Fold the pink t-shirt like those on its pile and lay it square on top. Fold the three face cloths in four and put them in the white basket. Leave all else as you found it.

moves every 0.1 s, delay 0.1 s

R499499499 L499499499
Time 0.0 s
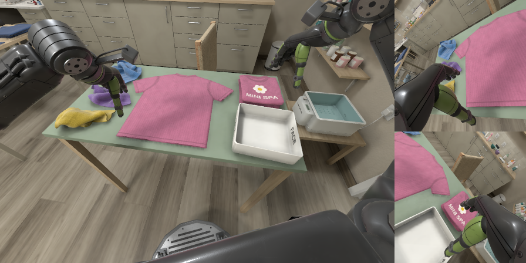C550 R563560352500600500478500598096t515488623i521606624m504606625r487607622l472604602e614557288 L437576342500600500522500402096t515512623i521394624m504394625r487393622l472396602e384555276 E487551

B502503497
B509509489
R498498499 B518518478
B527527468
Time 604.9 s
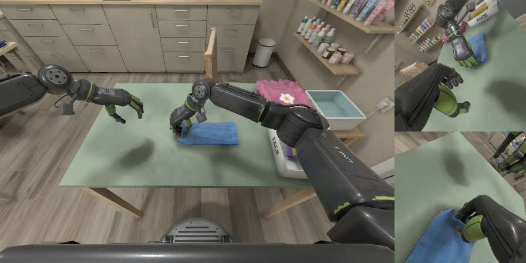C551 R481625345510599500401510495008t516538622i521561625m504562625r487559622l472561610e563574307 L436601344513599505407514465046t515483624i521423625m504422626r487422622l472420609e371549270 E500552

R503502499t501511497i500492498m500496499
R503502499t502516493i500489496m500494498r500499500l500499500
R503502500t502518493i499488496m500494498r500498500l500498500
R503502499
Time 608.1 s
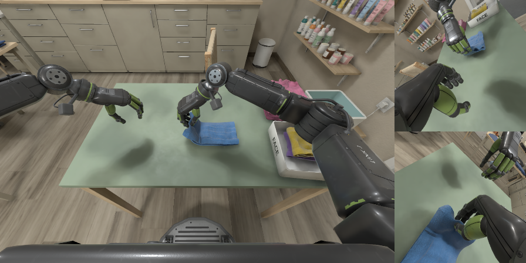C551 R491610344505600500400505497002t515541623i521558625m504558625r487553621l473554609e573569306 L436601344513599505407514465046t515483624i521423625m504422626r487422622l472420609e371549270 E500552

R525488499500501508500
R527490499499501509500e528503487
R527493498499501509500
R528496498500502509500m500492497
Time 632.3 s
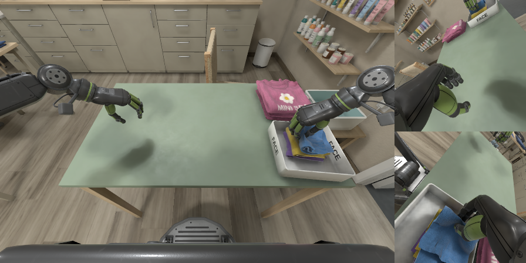C551 R589606325516599497402516511006t515540623i520561625m504562626r487557622l473557610e626555255 L435601344513599505407514465046t515483624i521423625m504422626r487422622l472420609e370549270 E500552

hold
R497502499501500502500
R495506499501500503500
R494508498501500504500
R494509498501500504500
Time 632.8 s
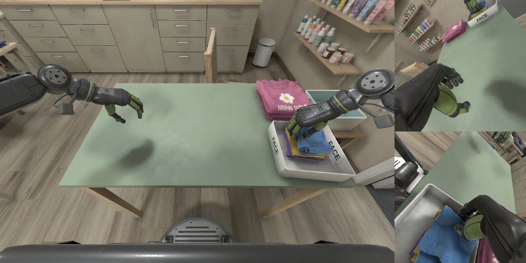C551 R588607325513599498401513511006t515540623i520561626m504562626r487556622l473556610e626555255 L435601344513599505407514465046t515483624i521423625m504422626r487422622l472420609e370549270 E500552

R495509498501500504500
R496509498501500504500i500484495
hold
R500501499
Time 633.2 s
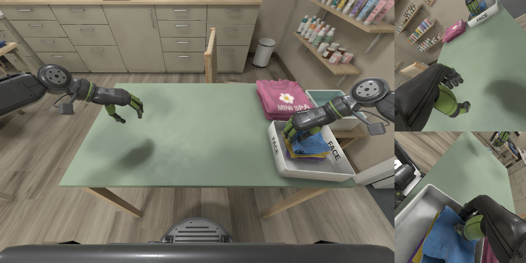C551 R585612325507600500401507511006t516541623i521561626m504562626r487557622l473556610e626556254 L435601344513599505407514465046t515483624i521423625m504422626r487422622l472420609e370549270 E500552

Ri499484494m500491496
Rt502520491
hold
Rt501511495i499490496m501495497r501501500l499504500
Rt500495500i500501498m501503499r501509500l500507500
R499499499t500484501i500509499m501508499r501513499l498514500
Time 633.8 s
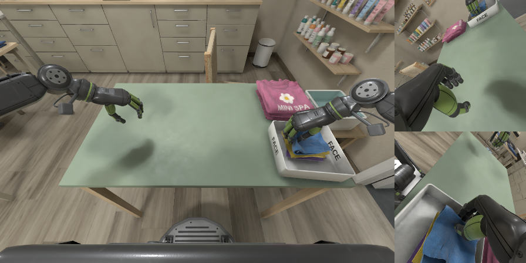C551 R585612325507600500401507511006t516540623i521561626m504562626r487558622l472558610e626557254 L435601344513599505407514465046t515483624i521423625m504422626r487422622l472420609e370549270 E500552

Rt499482502i500510500m500509500r500511499l500512500
Rt499482502i500510500m500507500r500508499l500510500
Rt499487501i500504500m500503500r500504500
Rt500491500
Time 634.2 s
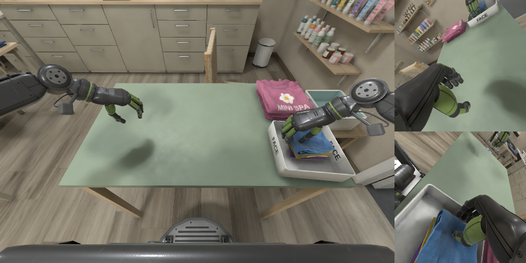C551 R585612325507600500401507511031t515524624i521571625m504571625r487570621l472571610e627557254 L435601344513599505407514465046t515483624i521423625m504422626r487422622l472420609e370549270 E500552

Rt500495500i500499500m500499500
Rt500498500
R501499499
Rt500501500
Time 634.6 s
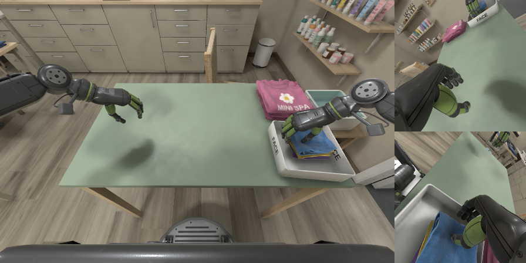C551 R585612325507600500401507511039t515517624i521571625m504571625r488572621l472573610e627557254 L435601344513599505407514465046t515483624i521423625m504422626r487422622l472420609e370549270 E500552

R501499499t500502500
R501499499t500503500
Rt500503501
R501499499t500503501
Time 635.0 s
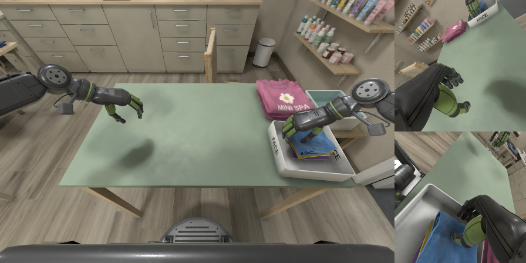C551 R586612325507600500401507511036t515519624i521571625m504571625r488572621l472573610e627557254 L435601344513599505407514465046t515483624i521423625m504422626r487422622l472420609e370549270 E500552

hold
Rt500502500
Rt500502500
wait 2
R499493500t500500499i500501500m500501500r500501500l500501499
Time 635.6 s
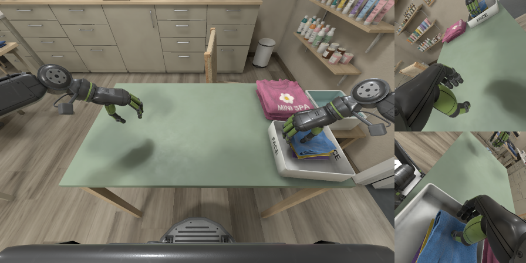C551 R586612325507600500401507511033t515523625i521571625m504571625r488572621l472573610e627557254 L435601344513599505407514465046t515483624i521423625m504422626r487422622l472420609e370549270 E500552

R498486500500500499500t500497499i500503500m500503500r500503500l500504499
R498479499499500497500t500496499
R500475499499500496500t500494500i500505500m500505500r500505500l500506500
R503473498499500495500t500495500i500504500m500505500r500504500
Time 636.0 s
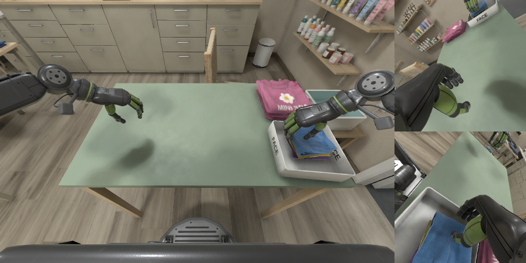C551 R586605325510600499401510511038t515520624i521574625m504574625r488574622l472577609e626556254 L435601344513599505407514465046t515483624i521423625m504422626r487422622l472420609e370549270 E500552

R507473497499500493500t500494500i500505500m500506500r500506500l501505500
R509475497499500492500t500494500i500505500m500506500r500506500l501504500e500491503
R509475497499500492500t500495500i500505500m500505500r500505500l500505500
R508475496499500491500t500492500i500508500m500508500r500508500l500506501
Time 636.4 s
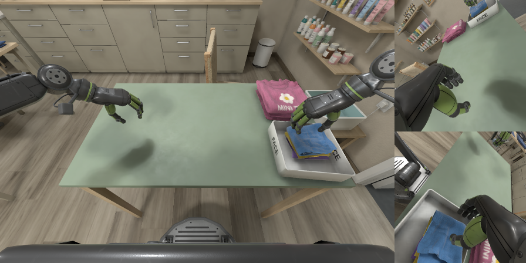C551 R589594324520598498403520511051t515513624i521580625m504581625r488581622l473583609e626553255 L435601344513599505407514465046t515483624i521423625m504422626r487422622l472420609e370549270 E500552

R507475496499500491500t500495500i500505500m500504500r500504500l500503500
R505479497499500492500t500492500i500508500m500508500r500508500l500507499
R504484497499500494500m500505500r500505500
R502491498500500496500
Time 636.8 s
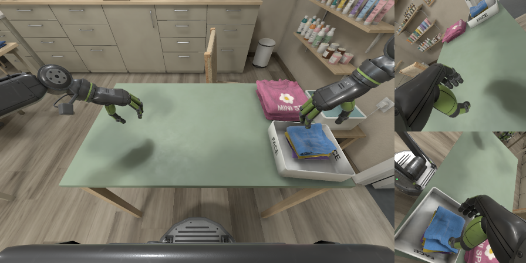C551 R593585323532595496406532511067t515506624i521588625m504588625r487589622l473588610e626550258 L435601344513599505407514465046t515483624i521423625m504422626r487422622l472420609e370549270 E500552

hold
R500499499
hold
Rt500498500i500501500m500502500r500501500l500503499 Lt500503501i500497500m500498500r500497500l500497500
R501496496 L499496496499500501500
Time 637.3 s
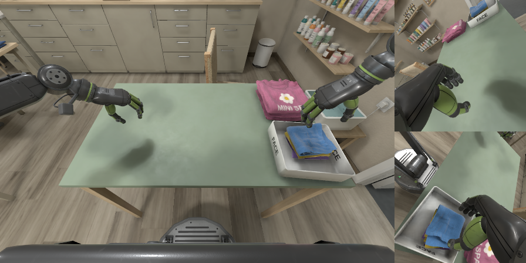C551 R593584322534594496407535511072t515503624i521591625m504591625r487591622l472591609e625550258 L435601344513599505407514465046t515483624i521422625m504422626r487422622l472420609e370549270 E500552

R503493493500501500500t500496500i500504500m500504500r500504500l500504498 L498493492499499501500t500506500i500495500m500495500r500495500l500494500
R505490490500502500500l500503499 L498489487499498502500t501506500i500495500m500494500r500495500l501497500
R507488488500503500500t500495500i500505500m500505500r500505500l500504498 L497486485499498503500i500495500r500495500l500496500
R507487487m500503500 L497484484499498503500t500507500i500493500m500493500r500493500l501497500
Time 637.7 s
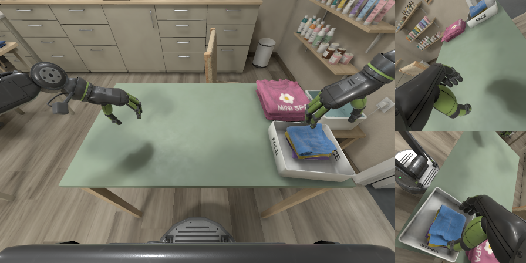C551 R595581320534594496407534512079t515500624i521594625m504594625r487594622l473593608e626549256 L435598341511599504408512463056t515489625i521418625m504418626r487417622l472415610e369548268 E500552

R507486487500502501500t500495500i500505500m500505500r500505500l499505498 L497485483499498503500t500505500i500495500r500495500l500495499
R507486487499503501500l499505498 L497485483499498502500t500509500i500491500m500491500r500491500l500492497
R507487487499503500500t500496500i500504500m500505500r500505500l499506497 L497485484498498502500t500505500i500495500m500495500r500495500l500494498
R507487486500503499500i500503500l500504498 L497485484498498503500t500510500i500491500m500491500r500491500l500493497
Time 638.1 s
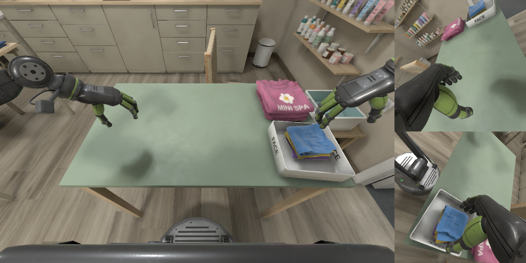C551 R598575314533594494407534516090t515494624i521600625m504600625r487600622l472599605e627548252 L433591333506600503409507460074t515498625i521408626m504409626r487408622l473409609e367547263 E500552

R507486487500503500500t501496499i500504500m500505500r500505500l500504498 L497485484499498503500t500506500l499493497
R508486487500503500500i500503499l500504498 L497485483499498503500t500510499i500493500m500490500r500491500l499491496
R507487487500502500500t500496499i500503499m500504500r500504500l500503498 L497485484498498503500t500506499i500494500r500493500
R505490489500502500500l500502499 L498488487t500506499i500494499m500493500r500493500l500494497
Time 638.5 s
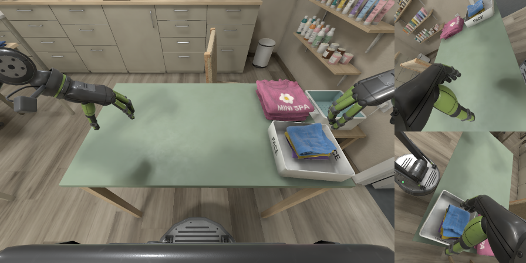C551 R602570309533594493408534520096t515490623i521602625m504605625r487605622l472603603e628548247 L432585326502600501410502457094t515508624i521399626m504399626r487399622l472400604e365545258 E500552

R504493492 L498492491499499501500t500503499
R502495496 L499495495
hold
hold
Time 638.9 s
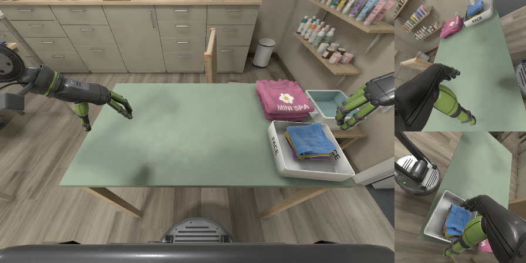C551 R603567306533594492408534522096t515488623i521604625m504606625r487607622l472604602e629548245 L431582323500600500410500456096t515512623i521395624m504394626r487393622l472396602e364545256 E500552

hold
hold
hold
L499500500
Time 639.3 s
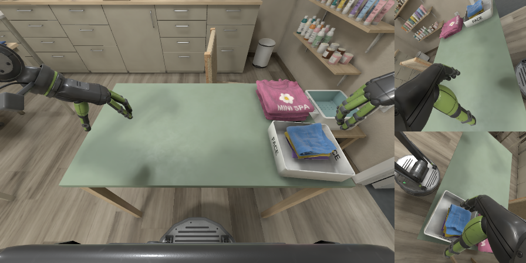C551 R603567306533594492408534522096t515488623i521604625m504606625r487607622l472604602e629547245 L431582323500600500410500456096t515512623i521395624m504394626r487393622l472396602e364545256 E500552

hold
L499499499
L499499499
hold
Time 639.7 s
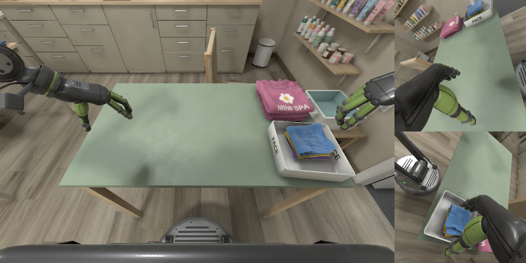C551 R603567306533594492408534522096t515488623i521604625m504606625r487607622l472604602e629547245 L431582323500600500410500456096t515512623i521395624m504394626r487393622l472396602e364545256 E500552

hold
hold
hold
hold
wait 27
done
